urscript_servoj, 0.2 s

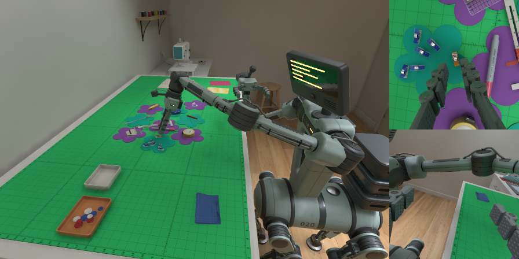R joints 41 34 3 128 -53 78 -19, 349 -73 1053, -15 99 -7, 99 15 3, 116. L joints 110 1 -99 45 -89 88 62, 748 13 914, 35 13 -93, 33 -94 0, 22. Torso joints 206. Camera 467 869 1406, 13 -86 -49, -99 -15 -1
servoj([0.7185, 0.5880, 0.0487, 2.2295, -0.9318, 1.3678, -0.3303]) # right
rq_move(0) # right
servoj([1.9286, 0.0144, -1.7322, 0.7781, -1.5483, 1.5444, 1.0802]) # left
rq_move(208) # left
set_torso([0.206])

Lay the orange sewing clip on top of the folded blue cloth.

servoj([1.9249, 0.0087, -1.7293, 0.7599, -1.5479, 1.5397, 1.0613]) # left
